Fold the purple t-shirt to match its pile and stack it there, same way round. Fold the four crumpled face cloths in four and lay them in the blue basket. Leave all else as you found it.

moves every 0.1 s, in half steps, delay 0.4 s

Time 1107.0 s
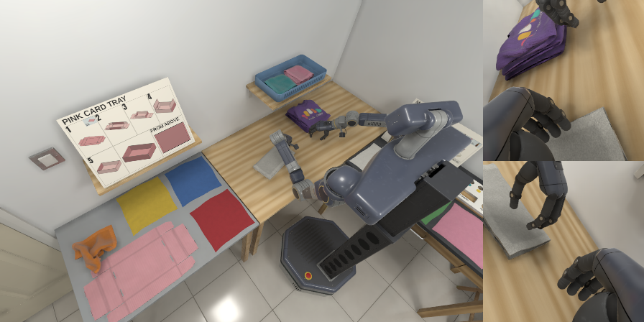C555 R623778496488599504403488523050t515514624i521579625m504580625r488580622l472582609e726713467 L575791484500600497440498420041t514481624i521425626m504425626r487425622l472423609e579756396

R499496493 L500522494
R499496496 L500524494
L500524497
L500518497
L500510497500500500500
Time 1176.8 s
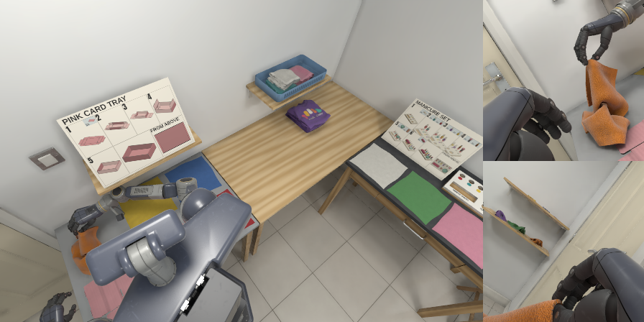C555 R325765341446573458442432455000t516543622i521557625m504556624r488553622l472555609e443743382 L337775275485581557544557431035t515478624i521428625m504428625r487427622l472425609e425769240

hold
hold
hold
hold
B493501500
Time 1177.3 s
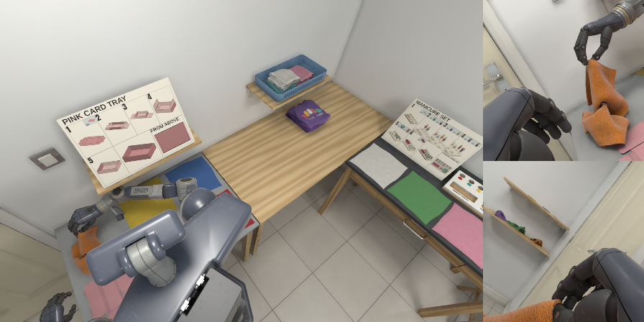C555 R325765341446573458442432455000t516543622i521557625m504556624r488553622l472555609e443743382 L337775275485581557544557431035t515478624i521428625m504428625r487427622l472425609e425769240

B480504500
B465507500
B453509500
R508492492 B447509500
B448509499
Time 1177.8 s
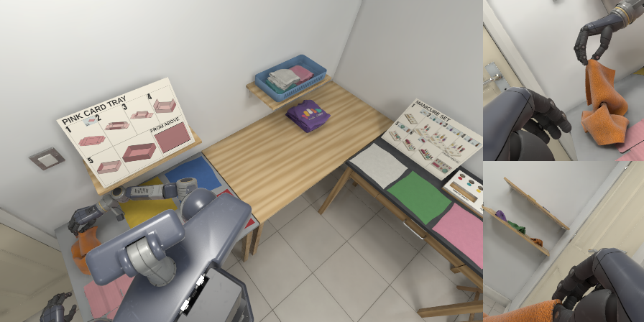C555 R327766339446573458442432456000t516543622i521557625m504556624r488553622l472555609e446743380 L339776273485581557544557430035t515478624i521428625m504428625r487427622l472425609e428769237

B455508499
B466506500
B482504500
hold
hold
